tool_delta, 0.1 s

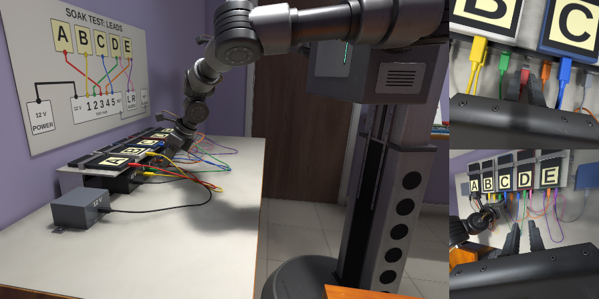R -70 17 1003, -37 87 -32, -8 31 95, 17. L -188 284 788, -49 87 9, 17 0 99, 15. Base. Camera 321, 0 29 96, 100 -2 0

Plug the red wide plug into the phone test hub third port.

R500500500 L506500503500500500485
